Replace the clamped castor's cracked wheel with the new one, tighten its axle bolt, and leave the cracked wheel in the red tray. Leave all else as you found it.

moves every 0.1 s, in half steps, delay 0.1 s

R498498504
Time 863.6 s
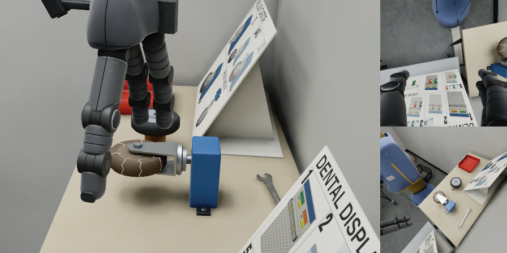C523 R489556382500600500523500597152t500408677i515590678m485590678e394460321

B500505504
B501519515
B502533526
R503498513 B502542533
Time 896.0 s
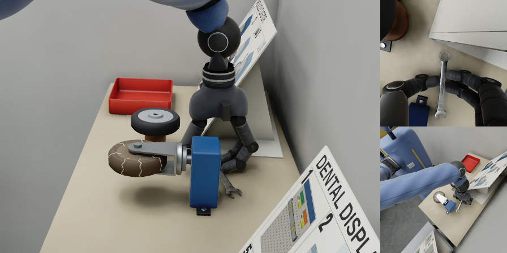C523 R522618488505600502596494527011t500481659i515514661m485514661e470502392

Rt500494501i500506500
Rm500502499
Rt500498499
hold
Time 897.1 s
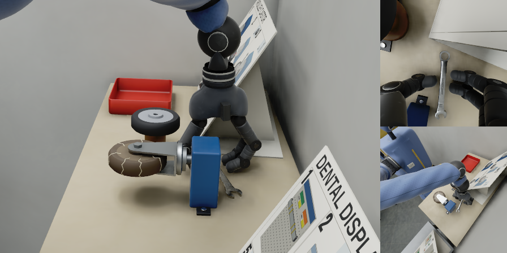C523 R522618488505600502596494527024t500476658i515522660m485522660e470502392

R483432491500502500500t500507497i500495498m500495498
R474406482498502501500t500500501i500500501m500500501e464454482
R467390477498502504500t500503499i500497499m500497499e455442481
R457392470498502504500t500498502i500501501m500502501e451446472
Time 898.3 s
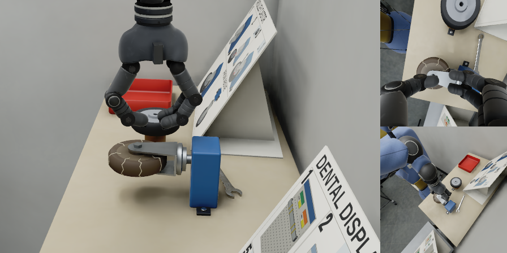C523 R489586462502600500597498522018t500479658i515519660m485520660e439479365

Re497508487
R497500500
hold
hold
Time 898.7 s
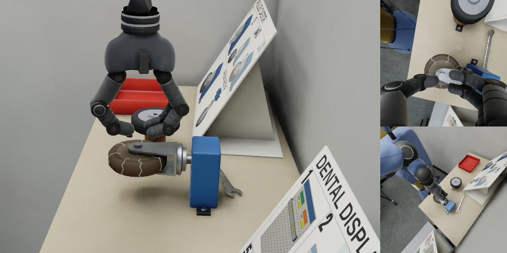C523 R486589459500600500598500522018t500479658i515519660m485520660e437479363

hold
hold
R497498502
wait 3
R497502502
R494510502
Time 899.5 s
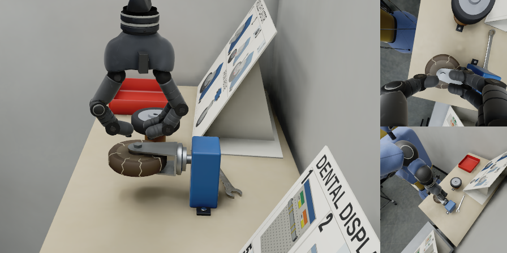C523 R485589459500600500598500522018t500479658i515519660m485520660e438479363

R494516502500498500500
R496520501
R496516501
R497510502
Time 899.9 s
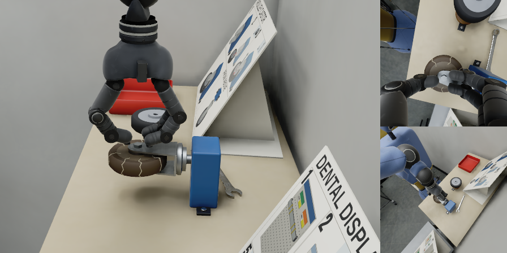C523 R485593459500600500597500523018t500479658i515519660m485520660e439481362

hold
hold
hold
Rt500505500i500495500m500495500
hold
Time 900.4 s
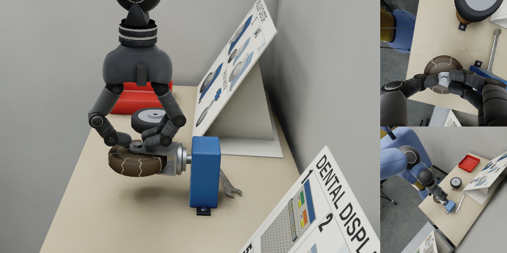C523 R485594459500600500597500523018t500479658i515519660m485520660e440482362

Rt500505500i500495500
Rt500503500i500495500m500495500
Rt500503500i500495500m500495500
Rt500503500i500495500m500495500
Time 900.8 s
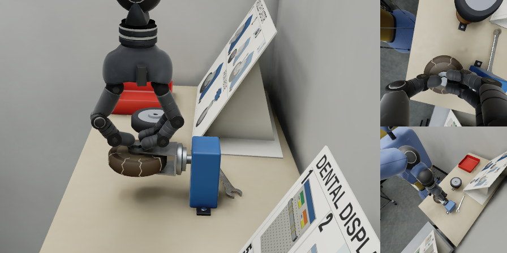C523 R485594459500600500597500523006t500485658i515513660m485514660e440482362

Rt500504500i500495500m500495500
Rt500499500i500499500m500499500
Rt500500499i500500499
Rt500501498i500500499m500500499
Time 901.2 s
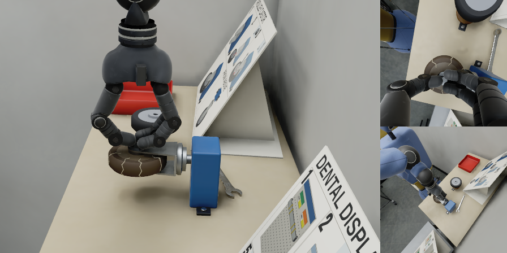C523 R485594459500600500597500523000t500486659i515509660m485509660e440482362

R498498501502494499500t500504498i500497499m500497499
R498498501502486499500e496498495
R498498501500474500500
R500498503500460500500t500504499
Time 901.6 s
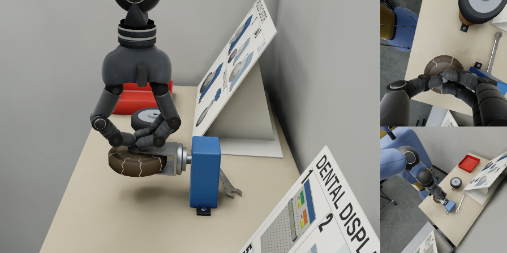C523 R485594459500600500595500530000t500487658i515507659m485507659e439482362

R500498503500440500500i500499500e496496501
R500498503500420500500
R501498504499406498500e494490505
R501498504500402497500
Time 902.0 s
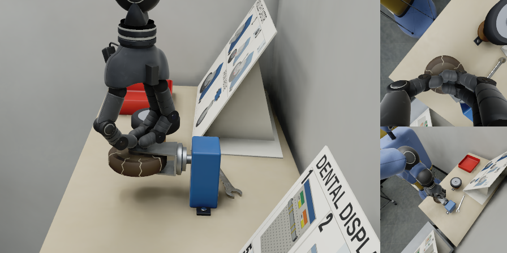C523 R484594459500600500570500571000t500488658i515506659m485507659e438480362

R499498506500402500500e491488505
R498500504500404500500t500504498
R499500506500404500500e492488506
R499498506500404500500
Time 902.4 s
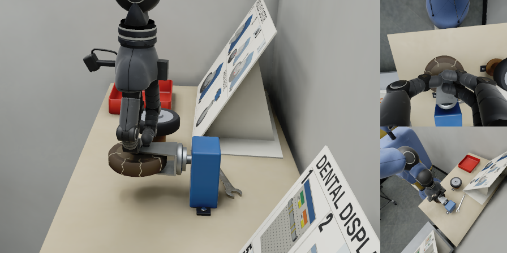C523 R485594459500600500506500600000t500487659i515506659m485507659e436477364

R498498507500402497500e490488507
R496500505500404497500
R495500506500402500500e492488506
R495500506500402500500e492486509
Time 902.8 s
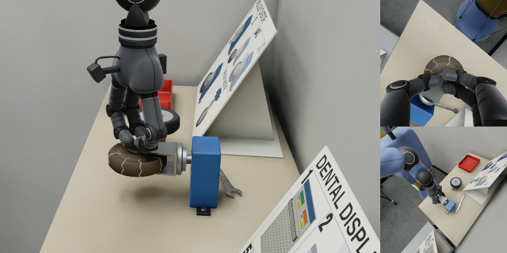C523 R485594459501600501446500584000t500487659i515506659m485507659e434474365

R495500506499404498500e490488507
R494500505499404498500t500504498e492490506
R494500505500402500500e492488506
R494500505500402500500e492488506
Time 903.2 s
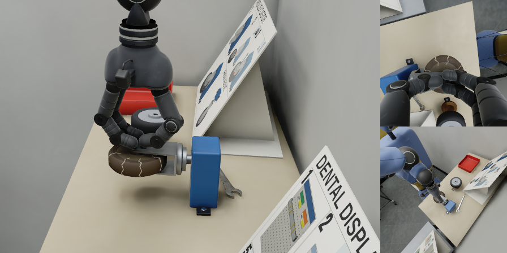C523 R485594459500600501402500519000t500486659i515506659m485507659e431471368

R494500502500404500500e490488507
R494500502500402500500
R494500502499402498500e493488510
R493500500500402497500e489486511
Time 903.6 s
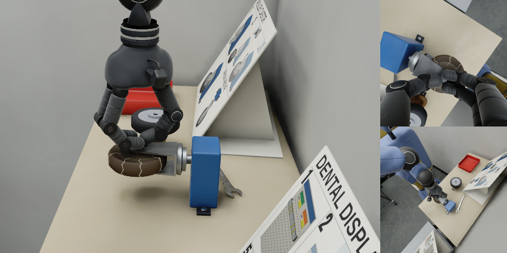C523 R485594459500600501414500449000t500487659i515506659m485507659e429467370

R493500500502404499500
R494500499500402500500e490488510
R494500499500404500500
R494500499499404498500t500504498e490486513
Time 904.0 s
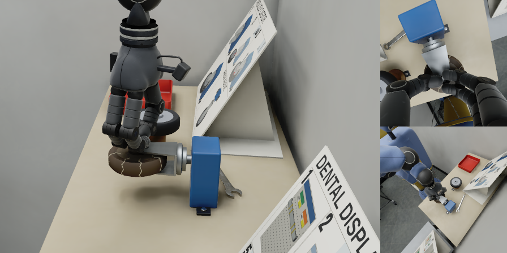C523 R485594460500600501469501405000t500487659i515506659m485507659e427464373

R497500500499404498500
R497500500500402500500t500504498e488486514
R497500500500402500500
R499500498502404499500e487484513
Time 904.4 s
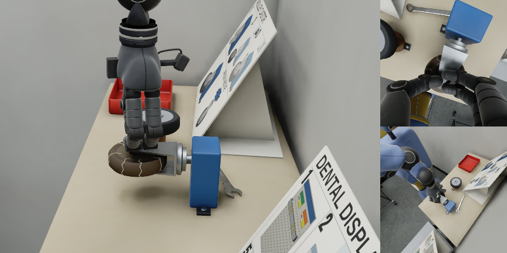C523 R485594460499600500539500408000t500488658i515506659m485507659e424460377

R499500498502404499500
R499500498499404498500
R499500498499404498500e488488517
R500500500500432500500
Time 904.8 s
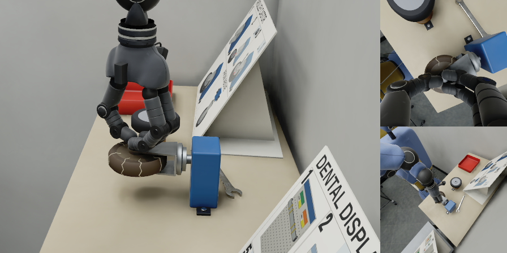C523 R485594459500600500590500456000t500488658i515505659m485507659e421457380

R500500500500470500500
hold
hold
R500500503500500500500
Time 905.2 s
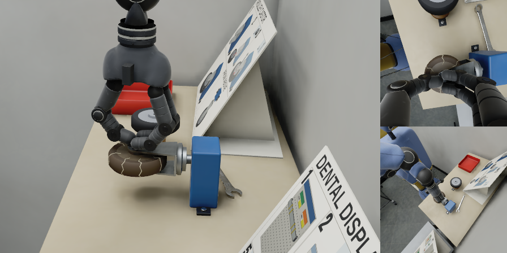C523 R484594459500600500597500477000t500488658i515505659m485507659e419455382

Rt500502499i500502500m500501500
Rt500497500i500508501m500507501
Rt500492501i500513501m500512501
Rt500491501i500512501m500511501
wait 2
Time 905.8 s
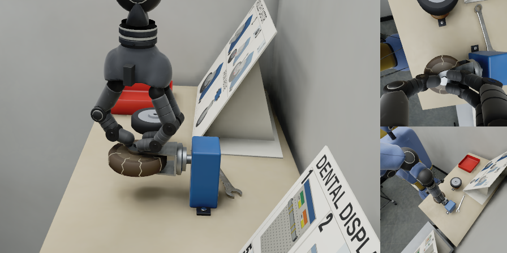C523 R485594459500600500597500477013t500481659i515516660m485516660e420456382

hold
Rm500501500
R498496501500508500500e509510485
R498492501500518500500e521526469
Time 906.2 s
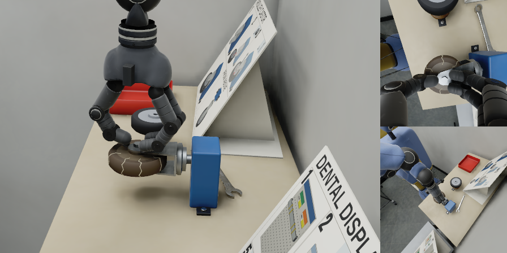C523 R485594459500600500597500476019t500478659i515520660m485519660e420455382

R498494501500536500500e539548450
R500496503500556500500e557568436
R498498501498574501500e551562448
R498498501498588501500
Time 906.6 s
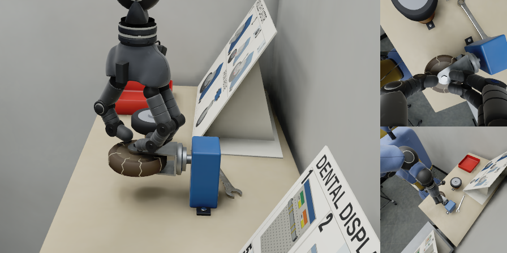C523 R485593459500600501584500446019t500478659i515520660m485520660e427465372

R496498505498596501500
R496498505500598500500e514518489
R498498501500598500500
R498498501500596500500e511516489
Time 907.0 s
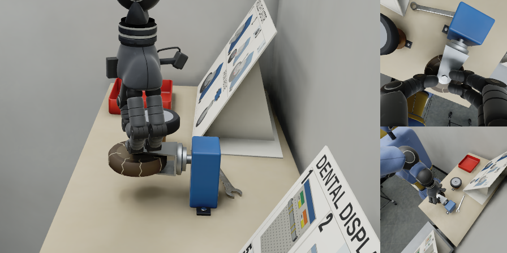C523 R485593459500600501528501404019t500478659i515520660m485520660e432471368

R498498501498596501500
R500498503498596501500
R500498503500596500500e511518489
R497498502500596500500
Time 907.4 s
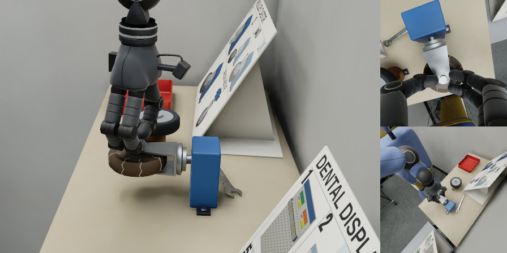C523 R485593459500600500457500409019t500478659i515520660m485520660e434474365

R497496502500598500500e510516487
R498498501500598500500
R498498501501598502500e510516490
R497498502500596503500
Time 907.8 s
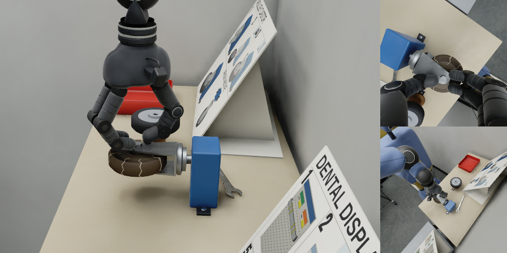C523 R485593459500600501408501461019t500478659i515520660m485520660e436477363

R497496502498596501500
R497498502500598500500e511518491
R498498501500598500500e505510494
R498498501500592500500e498500501
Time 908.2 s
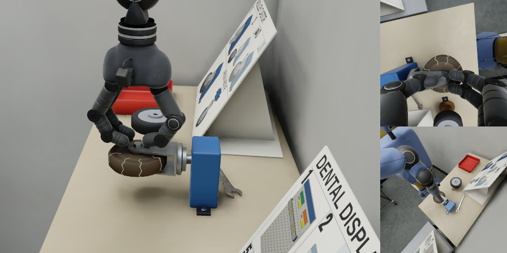C523 R485593459500600501405500532019t500478659i515520660m485520660e438480362

R498498504498592501500
R497496502500592503500e506510495
R498498501501594502500
R498498501500596500500e508516491
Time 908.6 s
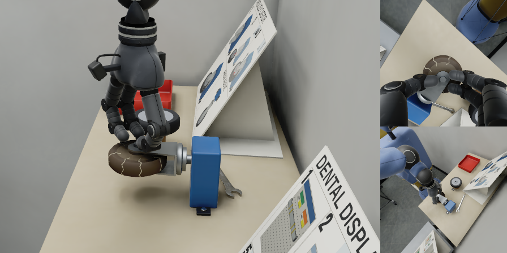C523 R485593459500600501448499585019t500478659i515520660m485520660e439481362

R498498501500598500500
R498496504500596500500e510514493
R497498502500598500500
R498500501498596501500e511514494
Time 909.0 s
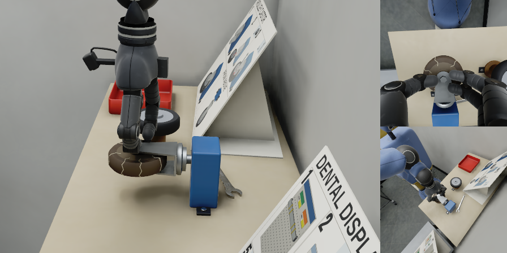C523 R485593459501600501519499598019t500478659i515520660m485520660e440484360

R498502501500596503500
R498502504500586500500e508514494
R498502501500548500500
R497498502500516500500
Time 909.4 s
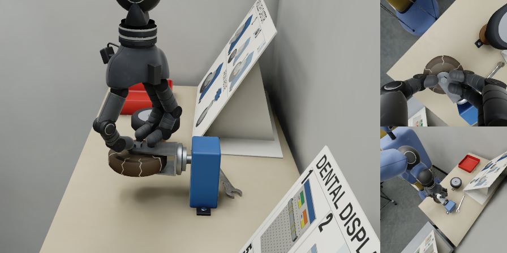C523 R485594459500600500574500567019t500478659i515520660m485520660e443486360

hold
hold
Rt500506500i500495500m500495500
hold
Ri500495500m500495500
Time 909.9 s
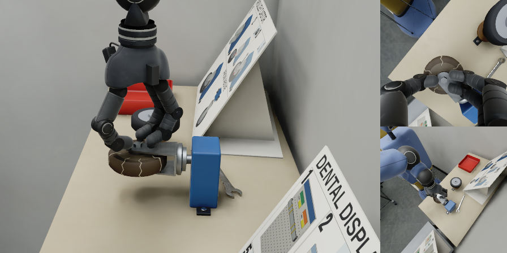C523 R485594459500600500576500565017t500479659i515519660m485519660e443486360

Rt500504500i500495500m500495500
Ri500495500m500495500
Rt500504500i500495500m500495500
Rt500498499i500495500m500495500
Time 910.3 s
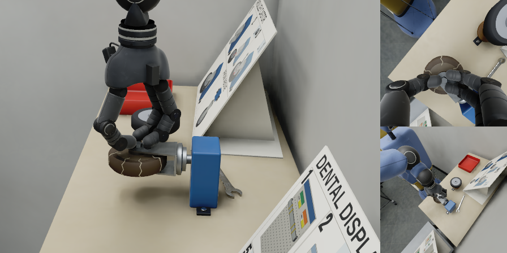C523 R485594459500600500576500565005t500485659i515512660m485512660e443486360

Rt500500499i500500499m500500499
Rt500502498i500500499m500500499
Rt500505498i500499499m500498499e496494501
R498498501500496500500m500498499e486482505
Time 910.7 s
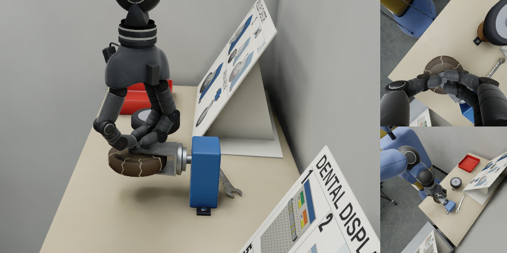C523 R485594459500600500576500565002t500485658i515509659m485510659e443486360

R498498501500488500500e483476508
R500496503500478500500
R500498503499464498500
R500498503500448497500e493494500
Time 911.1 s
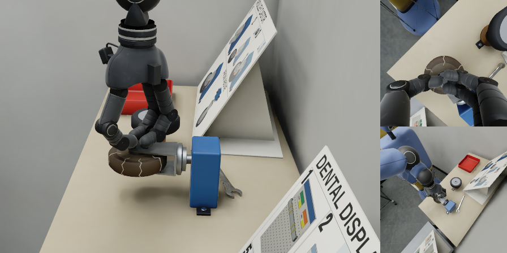C523 R484594459500600500568500574000t500487658i515508659m485508659e440482362

R500498503502426499500
R498498504500412500500i500499500
R499498506499406498500t500503499m500499500
R499498506499406498500
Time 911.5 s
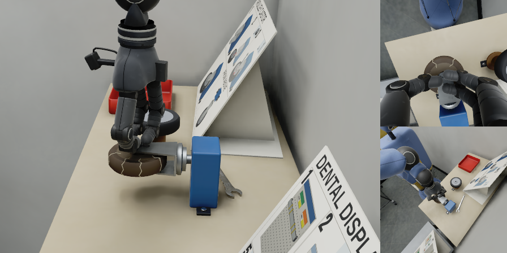C523 R485594459500600500518500598000t500487658i515508659m485508659e439481362

R498498504500406500500
R498500504500406500500e496496501
R496500505499406498500
R496498505499404498500e494490505
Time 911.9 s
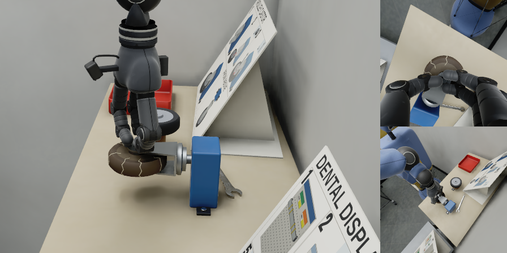C523 R485594459500600501451500587000t500487658i515507659m485507659e438479362

R496500505500404500500e491488505
R495500506500404500500
R494500505500404500500e492490503
R494500505502404499500e492490503
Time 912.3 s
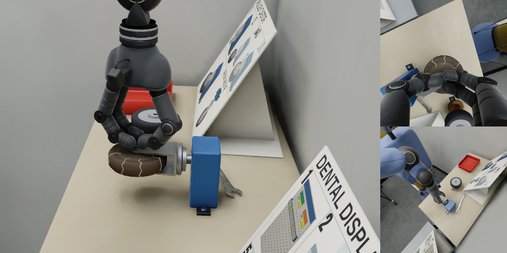C523 R485594459500600501406500534000t500486658i515507659m485507659e436476364

R494500505500406497500e492490503
R495500504499406498500e492490506
R494500502499402498500
R494500502500402500500e492490506
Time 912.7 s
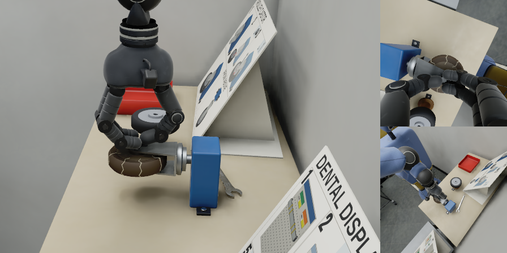C523 R485594459500600501406500465000t500486658i515507659m485507659e434473366

R493500500500402500500
R493500500499402498500e490486507
R494502499499400498500
R494502499500400500500e489486509
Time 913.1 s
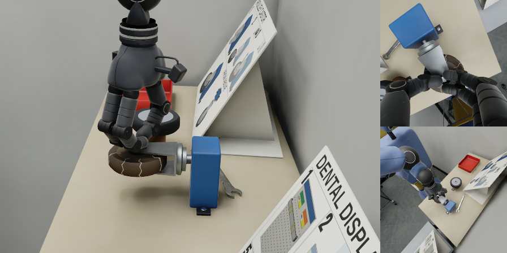C523 R485594460500600500454500411000t500487658i515507659m485507659e431470368

R496500498500400500500
R496500498500400500500e489488509
R497500500502400499500
R497500500502402499500e489486509
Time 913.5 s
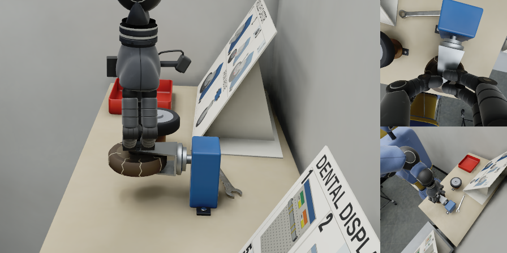C523 R485594460499600500526501403000t500487658i515507659m485507659e429467371

R498500497499402498500
R497500500499400498500
R500500500500400500500e489488511
R500500500502408499500
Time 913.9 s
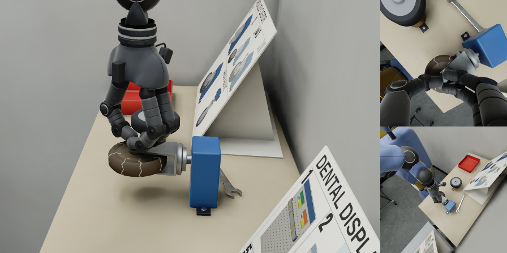C523 R484594460500600500584500446000t500488658i515507659m485507659e426463374

R500500500502444499500
R500500500500482500500
R500500500
hold
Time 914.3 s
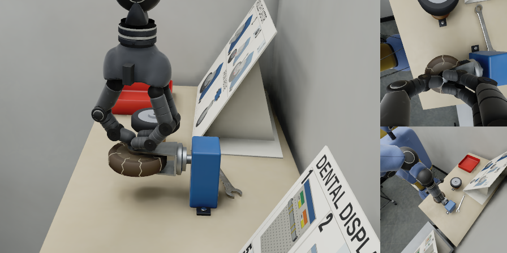C523 R484594459500600500597501477000t500488658i515507659m485507659e424461375

hold
Rt500499500i500504501m500504501
Rt500495500i500509501m500509501
Rt500492501i500512501m500512501
Rt500492502
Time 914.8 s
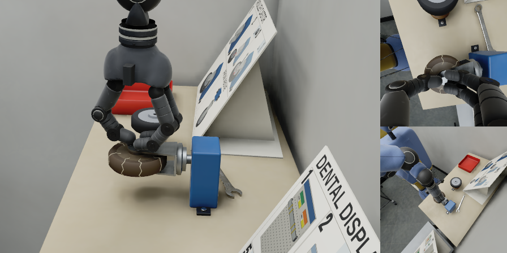C523 R485594459500600500597501477005t500485658i515512660m485512659e424461375

Rt500495501
Rt500498500
hold
R497498502499502498500
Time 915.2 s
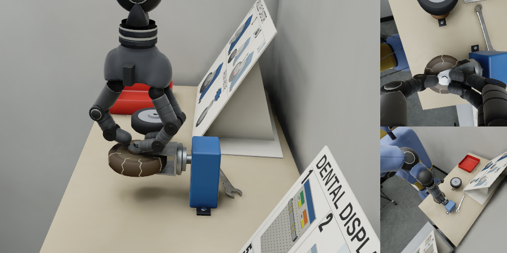C523 R485594459500600500597501477018t500479659i515519660m485519660e424461375

R497494502499512498500e513514485
R498492504500524500500e529536465
R500496500500544500500e543554454
R500498500500562500500
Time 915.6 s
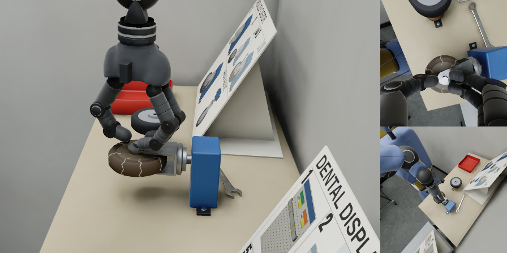C523 R485593459500600500593500464019t500479659i515519660m485519660e427465372

R498498501498580501500
R495496504498592501500
R498498504500596500500
R498498501500596500500e513520487
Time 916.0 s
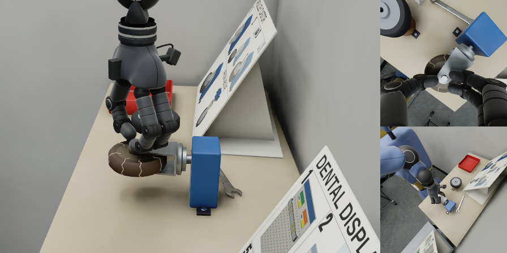C523 R485593459500600500555500416019t500479659i515519660m485519660e432471367

R498498501500596503500
R498496504500598500500e510516490
R500498503500598500500
R498498501500598500500e510516490
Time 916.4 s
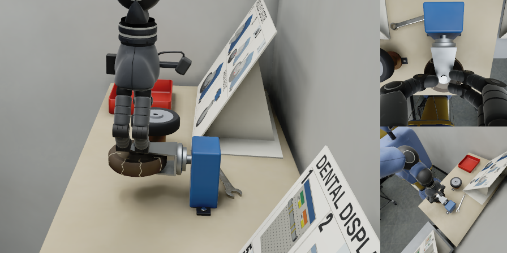C523 R485593459500600501485501401019t500479659i515519660m485519660e435475365

R498498501498596501500
R497498502498596501500e511516491
R497498502500598500500
R498498501500598500500e509516488
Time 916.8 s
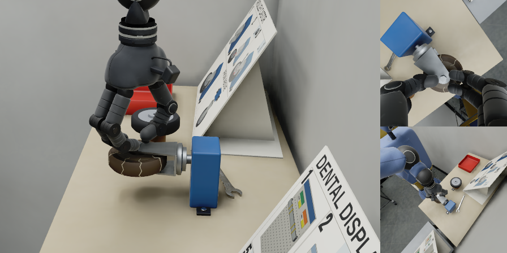C523 R485593459500600500429500429019t500479659i515519660m485519660e437478363

R498498501501594502500
R498498504501590502500e506508495
R497498502498592501500e501498502
R497496502498594501500e503502500
